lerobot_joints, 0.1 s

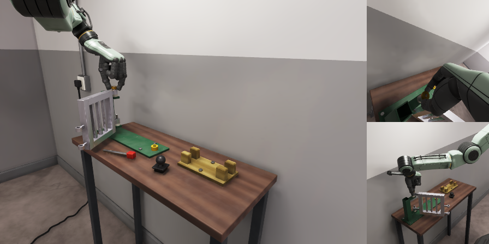R joints -54 48 47 -35 -110 110, 548 438 913, 0 0 -100, 44 -90 0, 9, tips 17 36 148, 22 74 150, 8 54 76, -13 51 67. Torso joints 680. Camera 58 -261 1043, 76 57 -31, 61 -79 2
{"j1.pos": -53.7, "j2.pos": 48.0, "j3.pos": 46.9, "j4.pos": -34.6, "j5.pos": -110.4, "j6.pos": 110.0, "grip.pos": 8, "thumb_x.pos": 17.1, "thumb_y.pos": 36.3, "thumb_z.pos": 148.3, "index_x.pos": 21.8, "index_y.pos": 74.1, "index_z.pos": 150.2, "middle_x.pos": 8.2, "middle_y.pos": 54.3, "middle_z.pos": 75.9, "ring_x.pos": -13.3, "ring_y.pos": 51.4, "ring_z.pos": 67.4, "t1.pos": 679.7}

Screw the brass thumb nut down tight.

{"j1.pos": -53.7, "j2.pos": 48.2, "j3.pos": 46.6, "j4.pos": -34.5, "j5.pos": -110.3, "j6.pos": 110.2, "grip.pos": 9, "thumb_x.pos": 16.7, "thumb_y.pos": 34.7, "thumb_z.pos": 148.5, "index_x.pos": 22.0, "index_y.pos": 75.2, "index_z.pos": 149.7, "middle_x.pos": 8.2, "middle_y.pos": 54.5, "middle_z.pos": 75.9, "ring_x.pos": -13.3, "ring_y.pos": 50.6, "ring_z.pos": 67.9, "t1.pos": 679.7}
